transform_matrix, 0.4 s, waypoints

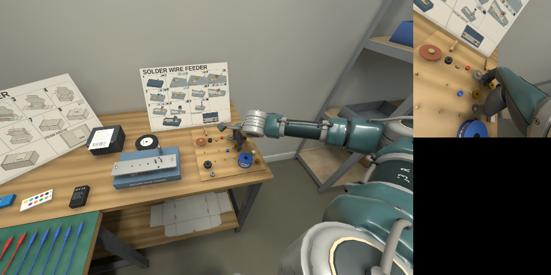R 474 -418 40, 0 -1 -100, 86 -51 1, 55, tips 15 11 125, 23 81 126, 7 82 126, -10 40 66, -21 39 59. Base. Head -31 44. Camera 122 -48 554, 61 -37 -70, -52 -86 0
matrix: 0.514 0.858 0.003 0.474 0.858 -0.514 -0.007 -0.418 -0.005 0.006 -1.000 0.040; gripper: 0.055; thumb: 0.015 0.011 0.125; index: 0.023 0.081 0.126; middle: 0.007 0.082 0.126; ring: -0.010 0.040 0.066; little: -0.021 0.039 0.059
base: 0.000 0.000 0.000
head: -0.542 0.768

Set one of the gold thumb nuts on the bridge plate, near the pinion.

matrix: 0.514 0.858 0.003 0.475 0.858 -0.514 -0.006 -0.418 -0.004 0.006 -1.000 0.027; gripper: 0.040; thumb: 0.015 0.020 0.124; index: 0.023 0.075 0.125; middle: 0.007 0.075 0.125; ring: -0.010 0.040 0.067; little: -0.021 0.040 0.059
head: -0.541 0.769
